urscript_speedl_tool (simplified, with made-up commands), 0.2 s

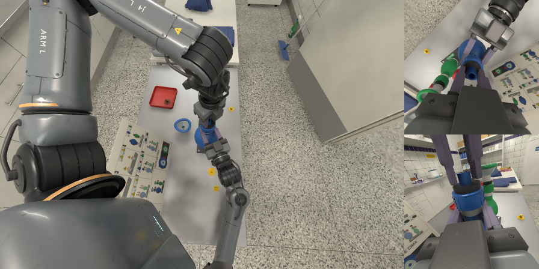R 23 554 258, -37 0 93, 93 0 37, 47. L 24 479 257, 0 100 0, -77 0 -64, 30. Base. Head 49 67. Camera 1507, 0 92 39, 100 0 0

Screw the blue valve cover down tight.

right: speedl(in_tool([0.000, 0.000, 0.000, 0.00, 0.00, 0.00]), a=5)
right: rq_move(156)
left: speedl(in_tool([-0.001, 0.000, -0.002, 0.01, -0.01, -2.01]), a=5)
left: rq_move(172)
set_base([0.000, 0.000, 0.00])
set_head([0.00, 0.00])
